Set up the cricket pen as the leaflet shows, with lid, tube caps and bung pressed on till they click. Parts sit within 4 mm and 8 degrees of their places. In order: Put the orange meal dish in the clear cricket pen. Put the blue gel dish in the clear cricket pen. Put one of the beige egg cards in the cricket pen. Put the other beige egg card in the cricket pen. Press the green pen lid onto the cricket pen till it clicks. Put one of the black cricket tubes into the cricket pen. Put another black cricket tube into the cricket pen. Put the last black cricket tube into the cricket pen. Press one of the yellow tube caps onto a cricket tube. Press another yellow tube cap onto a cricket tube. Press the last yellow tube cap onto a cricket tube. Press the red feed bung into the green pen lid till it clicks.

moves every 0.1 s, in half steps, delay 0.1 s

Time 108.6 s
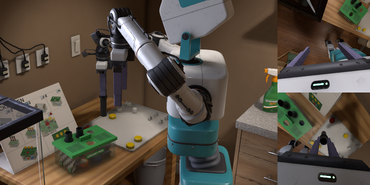C523 R458704709500600500502500600030e522648747 L487643570500600500509500600128e519600507

R467488400500492500500e432488455
R467488398498494500500
R468488402498494502500
R474494419
R479502437500496500500
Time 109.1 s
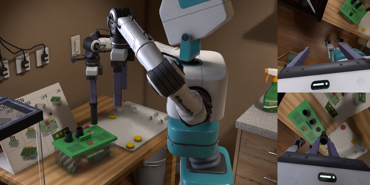C523 R449702683500600500496500600030e504646734 L487643570500600500509500600128e520600507

R486508459
R493512478
R496512490
R498510498
hold
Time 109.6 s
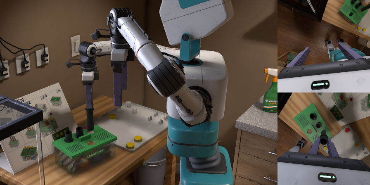C523 R447704677501600500495500600030e500647729 L487643570500600500509500600128e520600507

hold
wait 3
R502502500
R502506500
R500510500
R500512498
